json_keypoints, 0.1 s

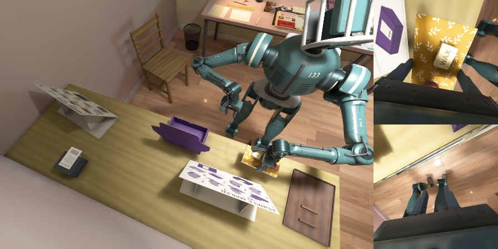R 297 -190 129, 1 15 -99, -1 -99 -15, 39. L 460 79 107, 0 0 -100, -100 -8 0, 105. Base. Camera 866 -125 1007, -38 -25 -89, -53 85 -2
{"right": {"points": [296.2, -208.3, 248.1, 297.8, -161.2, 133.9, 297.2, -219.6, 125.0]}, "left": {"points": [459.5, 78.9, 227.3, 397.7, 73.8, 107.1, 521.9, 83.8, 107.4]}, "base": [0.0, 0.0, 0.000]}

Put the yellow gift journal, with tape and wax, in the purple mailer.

{"right": {"points": [296.1, -208.5, 248.2, 297.6, -161.2, 134.1, 297.0, -219.6, 125.1]}, "left": {"points": [455.6, 34.6, 228.2, 398.9, 30.0, 108.0, 513.3, 38.8, 108.5]}}
